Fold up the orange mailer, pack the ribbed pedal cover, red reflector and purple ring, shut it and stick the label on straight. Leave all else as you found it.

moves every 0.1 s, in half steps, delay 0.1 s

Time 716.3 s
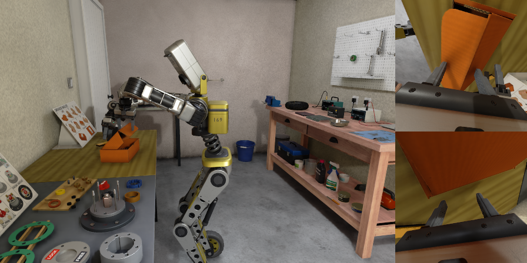C514 R359610628488590459503459409069e430549685 L395588615491596526401489505066e432522537

R527532451500500490500
R525518481500500490500 L492516498
R513508495 L482540498500496500500
L478554497
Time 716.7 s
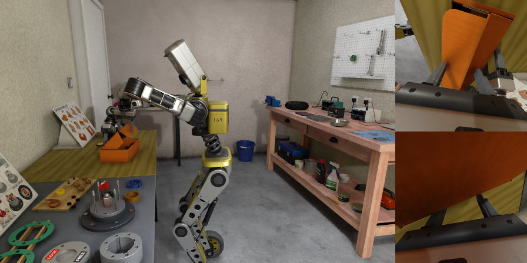C514 R364616619493591460500459409069e428552678 L394590615490596526401489504066e431523537

L480552498
L488542497
L498536498
L507532497
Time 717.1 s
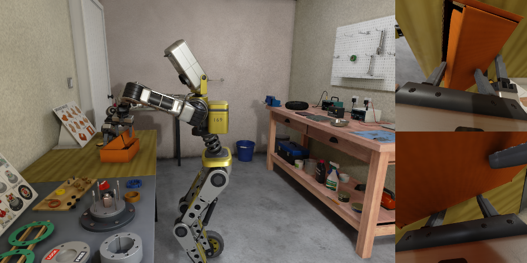C514 R364616619493591460500460409069e428552678 L392598615490596527401489503067e429527538

L513536497498500498500
L511530496
L507520497
hold
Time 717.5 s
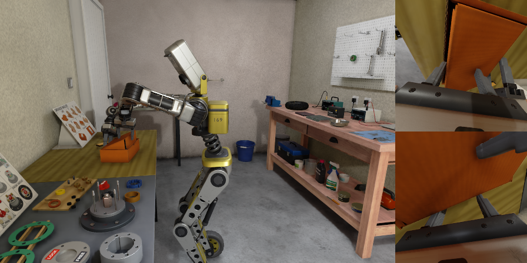C514 R364616619493591460500460409069e428552678 L394602615489596527401487503067e429528537

hold
L502522498499500494533
L502534498
L500540498e494512509
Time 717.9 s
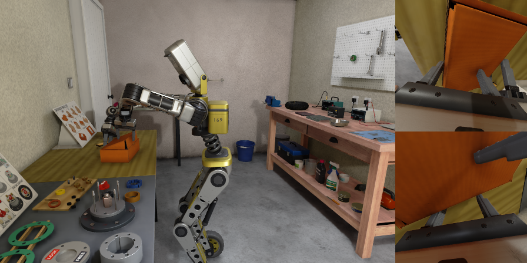C514 R364616619493591460500460409069e428552678 L394604614490596526401488503094e429529537

R502496502 L500538498e494510509
R499478514499500504500 L500538498e492516507
R496454528500500508500 L498530498
R494440538500500510500e512458537 L498518500
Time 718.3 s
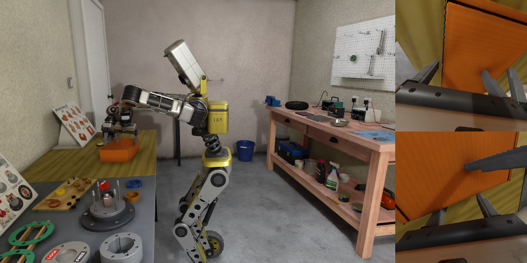C514 R363613620491591460501459409069e428551680 L394610614490596527401489504100e428531539

R494442536500500508500 L499506496
R492444535500500508500 L499478485
R492444535500500508500 L498444471498498498500
R495442532500500510500 L499420465
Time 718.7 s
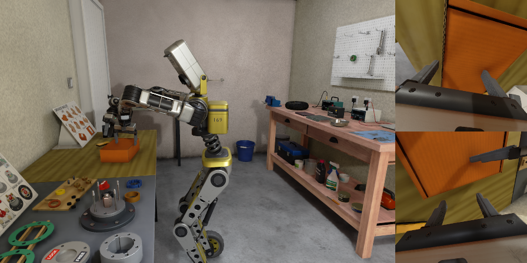C514 R362600628485590460504460409069e431543688 L394607612491596526401489503100e428531537

R496446530500500508500 L501422467
R496468520501500504500 L500452480
R498490508
R500500502500500500500 L500500500
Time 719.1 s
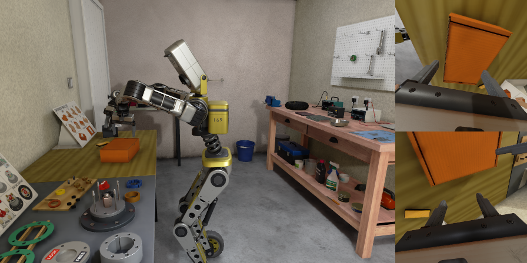C514 R361591633480589460506460408069e434538692 L394594607490596526401489503100e432525530

hold
L500500500
hold
R501502525495508503500 L493498503500490498500
R499502571485520505500 L486492509497472495500
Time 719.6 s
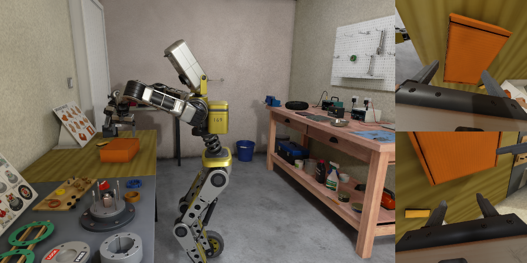C514 R361591633480589460506460408069e434538693 L394594607491596526401490503100e432525530

R498500610478530507500 L481488514495458493500
R498502620476534509500 L478486518495452493500
R499502616477534509460 L477486513496452491460e499480543
R499502616478534507460 L477488511496454491460
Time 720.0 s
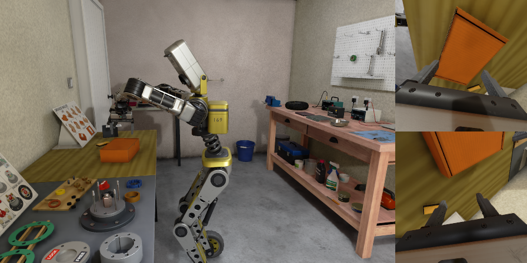C514 R361591653467582453491448415069e444541710 L390592609489597521403494476100e432523537

R498502620476534507473 L477488513497454493460
R498502620476534509500e560520554 L479488514495454493475
R499500618477534509500e558518545 L479486514496454491500
R499500618477534509500 L479486514496454491500
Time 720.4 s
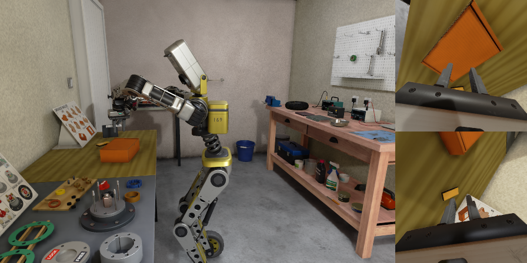C514 R360592678450571450474433430025e457546725 L385589612489598514417499445035e431520546

R498500622478534507500 L479488514495452493500
R498500622478534507500 L478488516495452493500
R498500620477534509500 L480488516496454491500
R500502623477534509500 L481488514496454491500
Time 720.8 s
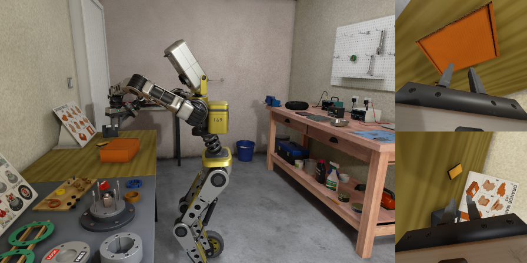C514 R360591704434559454464421451025e468552732 L381586615491599508441501419035e431520556

R499502625477532509500 L479488514495454493500
R497502624477534511500 L479486514495454493500
R488518600476528517500 L481486514497454493500
R474546562476518527500 L481488514497456493500
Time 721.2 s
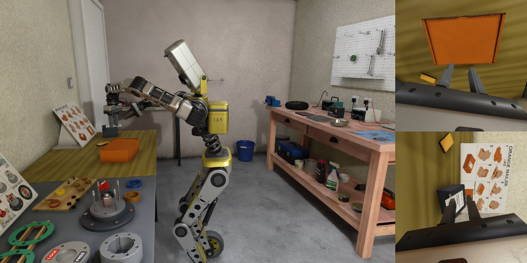C514 R360592731420547463460412475025e473557735 L376584618496600502472501404035e430523566

R471558530481512531500 L483492511497464493500
R481542514489508520500 L490496506497482495500
R493516505
hold
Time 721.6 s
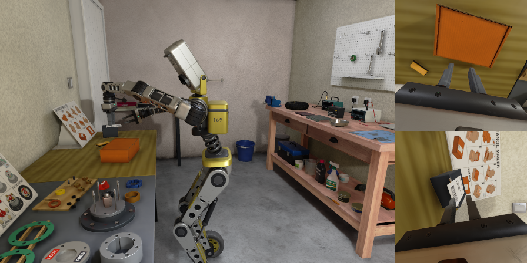C514 R355601740410527467475404491025e469569731 L373582620500600500497500400035e430529576

hold
hold
hold
L500500500
R498500498
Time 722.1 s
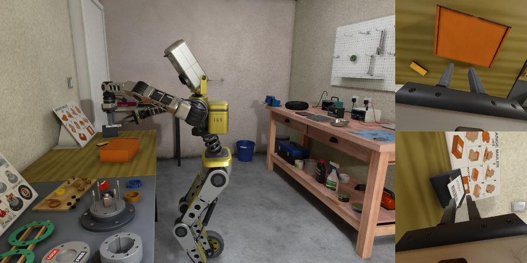C514 R355602740409526467476403491025e469569731 L373582620500600500497500400035e430529576

R495516497499498506500
R486534497495496513500
R473538494495498513500
R462524488496500507500
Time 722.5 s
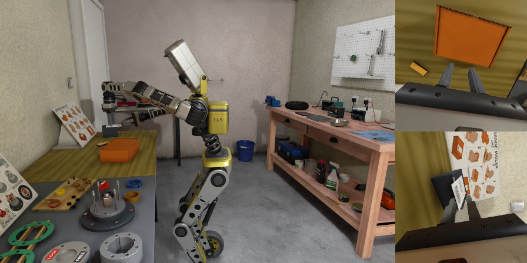C514 R353606740409520465481402493025e466573729 L373582620500600500497500400035e430529576

R470508487
R485502493
hold
hold
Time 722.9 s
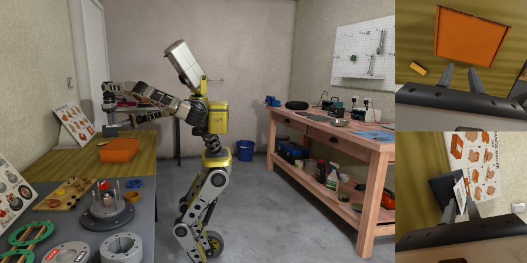C514 R348608737408518465483402494025e457577722 L373582620500600500497500400035e430529576

R500500500500500500475
hold
hold
hold
